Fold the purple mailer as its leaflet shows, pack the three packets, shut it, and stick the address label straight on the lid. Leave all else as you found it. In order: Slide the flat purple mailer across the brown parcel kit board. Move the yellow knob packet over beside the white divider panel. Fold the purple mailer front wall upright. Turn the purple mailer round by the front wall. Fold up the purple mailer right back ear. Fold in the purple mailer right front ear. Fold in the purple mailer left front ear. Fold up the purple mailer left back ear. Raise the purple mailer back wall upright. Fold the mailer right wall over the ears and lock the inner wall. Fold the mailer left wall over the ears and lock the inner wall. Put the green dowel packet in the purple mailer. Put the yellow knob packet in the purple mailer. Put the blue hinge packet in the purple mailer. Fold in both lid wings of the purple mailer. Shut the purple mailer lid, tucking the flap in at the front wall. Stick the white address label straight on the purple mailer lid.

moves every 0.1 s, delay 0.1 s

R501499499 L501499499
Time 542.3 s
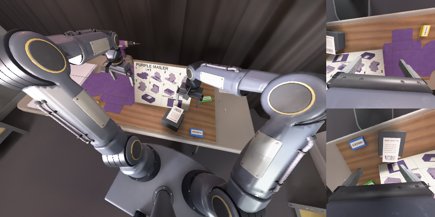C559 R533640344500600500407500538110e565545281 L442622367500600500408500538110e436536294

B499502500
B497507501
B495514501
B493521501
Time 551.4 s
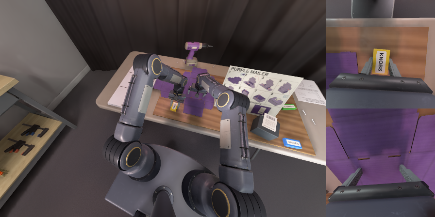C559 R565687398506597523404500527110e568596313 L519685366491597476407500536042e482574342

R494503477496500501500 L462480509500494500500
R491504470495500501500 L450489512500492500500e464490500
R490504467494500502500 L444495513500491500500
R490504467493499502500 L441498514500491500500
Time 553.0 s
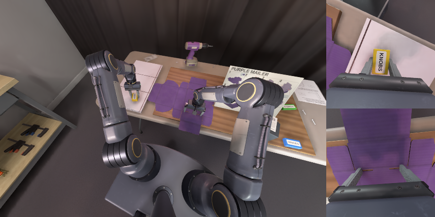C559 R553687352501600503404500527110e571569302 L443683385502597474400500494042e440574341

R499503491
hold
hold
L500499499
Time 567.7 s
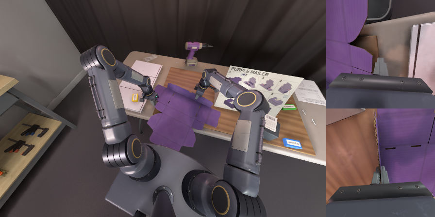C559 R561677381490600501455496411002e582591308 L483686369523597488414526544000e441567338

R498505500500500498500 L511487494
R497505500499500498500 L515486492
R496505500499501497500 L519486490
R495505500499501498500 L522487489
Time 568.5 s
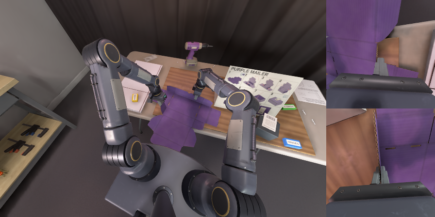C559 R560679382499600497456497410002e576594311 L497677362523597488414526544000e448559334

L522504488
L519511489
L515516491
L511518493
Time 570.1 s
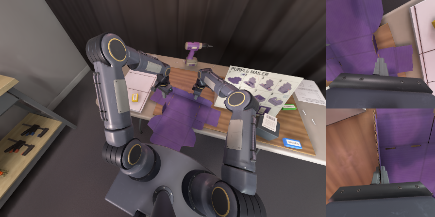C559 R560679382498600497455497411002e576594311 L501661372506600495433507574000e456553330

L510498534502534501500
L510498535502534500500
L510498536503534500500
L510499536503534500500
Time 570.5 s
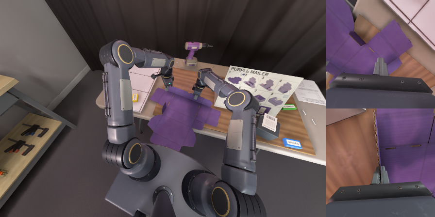C559 R560679382498600497455497411002e576594311 L505661388503600496478504597000e459563338

L511500535502533501500
L510503533502531501500
L510512530502526500500
L509523526502519500500
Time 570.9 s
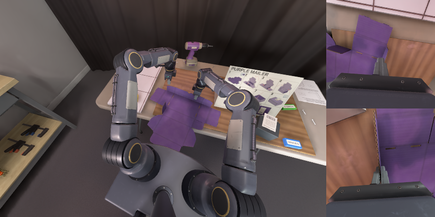C559 R560679382498600497455496411002e576594311 L509661404500600498527502596000e465575345

L506532515502510500500
L503534506
L500523501501501500500
hold
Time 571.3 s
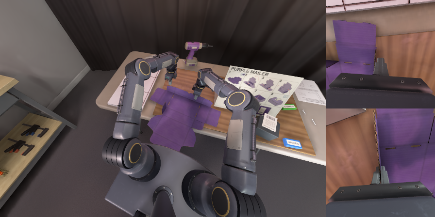C559 R560679382498600497455496411002e576594311 L512674411500600499545501589000e470589350

hold
hold
L496499491
L491499483
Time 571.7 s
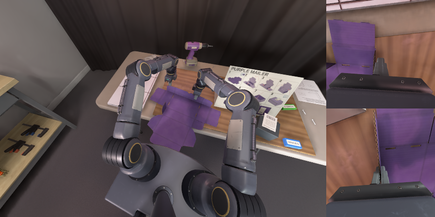C559 R560679382498600497455497411002e576594311 L512676411500600500545500589000e470589350

L489499477
L491499474
L497499472
L504499471
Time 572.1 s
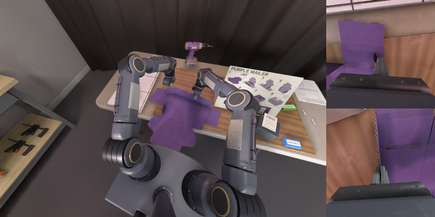C559 R560679382499600497456497410002e576594311 L508676403500600500545500589000e464581348

L512499473
L517499475e506494497
L520500481e509499499
L522500486
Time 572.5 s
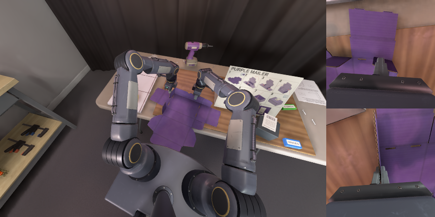C559 R560679382498600497456497411002e576594311 L512676391500600500545500589000e464575345

L525499492
L527499497
L525499502
L522499506
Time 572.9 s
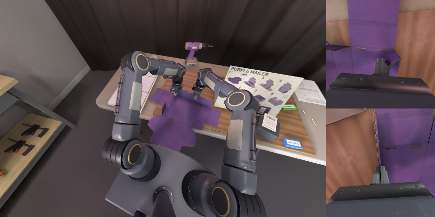C559 R560679382498600497455496411002e576594311 L523676388500600500545500589000e471576345

L516499508
L509498506500500500518
R500502499 L499491500
R500501499 L493483496500500500528
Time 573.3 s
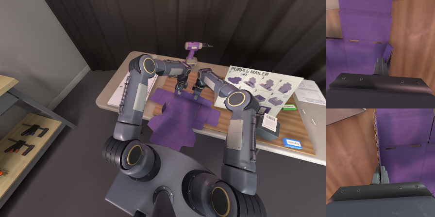C559 R560679382498600497455496411002e576594311 L530676391500600499545501589000e477580346

L495477498
L504476503499500500500
L511485510498500501500
L512499512498500501497
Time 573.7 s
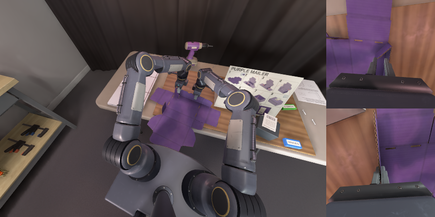C559 R560679382498600497455496411002e576594311 L529667391500600499545501589028e475576345

L509516508
L505528503500500500494
L501531501
L499527499
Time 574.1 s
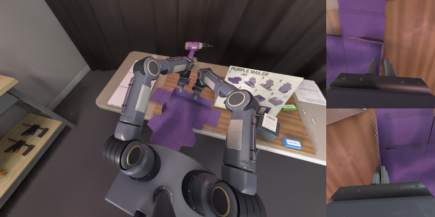C559 R560679382498600497455496411002e576594311 L533673395499600497545503589022e481584347

L499515499
L500504499
hold
L500499499500500500478
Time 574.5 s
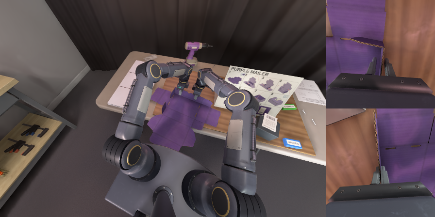C559 R560679382498600497455496411002e576594311 L533680395499600497545503589022e482588348

hold
hold
hold
hold
hold
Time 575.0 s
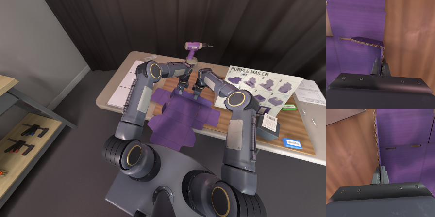C559 R560679382498600497455496411002e576594311 L533681395499600497545503589003e482588348

hold
hold
R500501499500500500520
hold
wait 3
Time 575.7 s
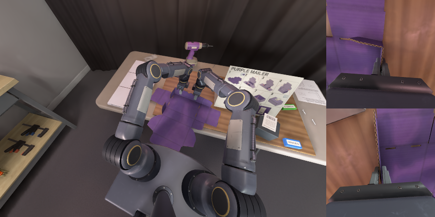C559 R560680382498600497455496411017e575594311 L533680395499600496545504589002e482588348

hold
R501491499
R501479499
R507471498501500500490 L500500499
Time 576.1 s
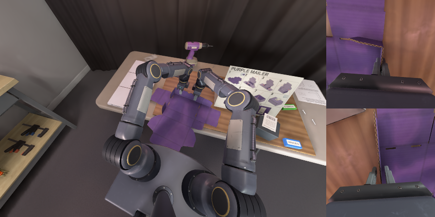C559 R560679382498600497455496411022e576594311 L533680395499600496545504589002e482588348

R519472497 L500502499
R531479494502500499484 L500503499501499500500
R538490491
R543500488501500499485
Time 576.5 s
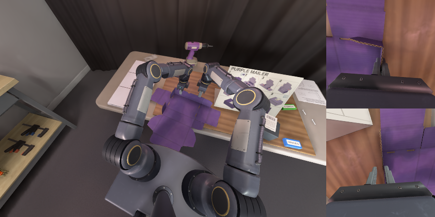C559 R568668381499600499455498411015e580586307 L533681395499600496545504589002e482589348

R542509485
R532516486501500500500
R516522490
R503519490e509507498
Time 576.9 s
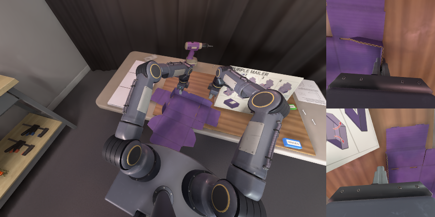C559 R585671376500600500455500411000e591585302 L533681395499600497545504589002e482589348

R495509485
R490501480
R486499478
R481499479
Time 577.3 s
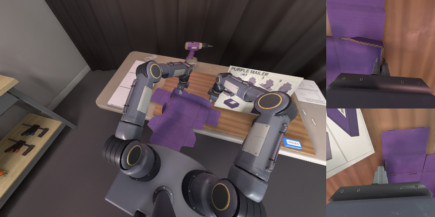C559 R584676370500600500455500411000e594583300 L533681395499600497545504589002e482589348

R477499484
R473499490
R471499496
R471499502
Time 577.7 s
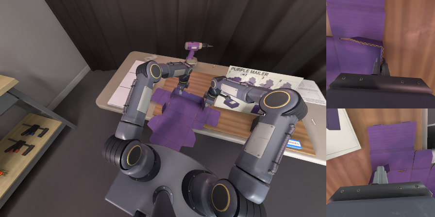C559 R575676363500600500455500411000e592577298 L533681395499600497545503589002e482589348

R474500507
R478500512
R481499517
R485499521
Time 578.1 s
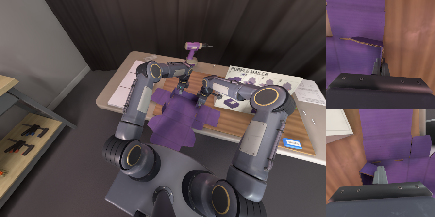C559 R564676366500600500455500411000e586578302 L533681395499600497545504589002e482589348

R491499522
R495499520
R499499515
R501499508
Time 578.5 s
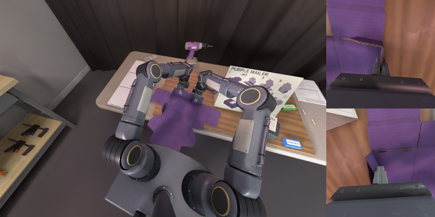C559 R559676375500600500455500411000e580584307 L533681395499600496545504589002e482589348

R501499503
hold
hold
R501486489500501500500
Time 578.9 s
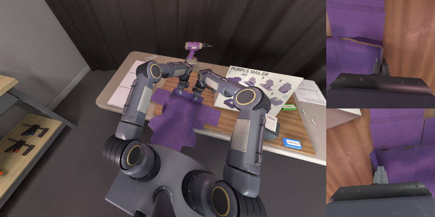C559 R559676377500600500455500411000e578586308 L533681395499600497544504590002e482589348

R503473478500505500500
R506469475501515500500
R508473476500524500500
R509480474499530502500e511476481
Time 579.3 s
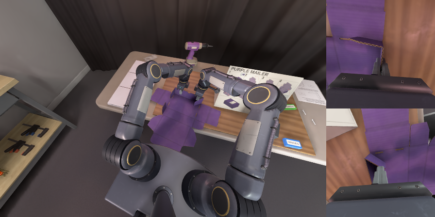C559 R560667371500600501446500416000e582576302 L533681395499600497544503590002e482589348

R509487471499533504500e514479480
R509495467499533505500
R508501462498532506500
R508504459498533508500
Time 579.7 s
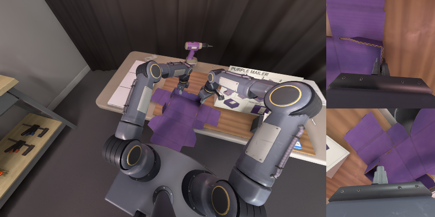C559 R564662358495600501413496451000e587564292 L533681395499600497544503590002e482589348

R508504458499534508500
R508504459499533508500 L499501499499500499500
R508505459499533508500 L498499499498500497500
R508508461499530507500 L498497500498500495500
